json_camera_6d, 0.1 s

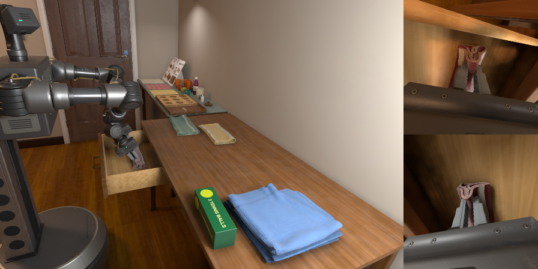R -358 136 1288, 40 74 55, -83 55 -13, 11. L -440 54 1458, 40 73 55, 83 -55 13, 13. Base. Camera 1353, 6 -91 -41
{"right": {"position": [-0.358, 0.136, 1.288], "rotation": [0.397, 0.397, -0.827, -0.826, 0.548, -0.133], "gripper": 0.011}, "left": {"position": [-0.440, 0.054, 1.458], "rotation": [-0.396, -0.399, 0.827, 0.826, -0.549, 0.131], "gripper": 0.013}, "base": [0.000, 0.000, 0.000]}

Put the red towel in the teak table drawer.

{"right": {"position": [-0.364, 0.139, 1.287], "rotation": [0.397, 0.398, -0.827, -0.841, 0.518, -0.155], "gripper": 0.009}, "left": {"position": [-0.445, 0.058, 1.458], "rotation": [-0.397, -0.394, 0.829, 0.842, -0.516, 0.158], "gripper": 0.010}, "base": [0.000, 0.000, 0.000]}
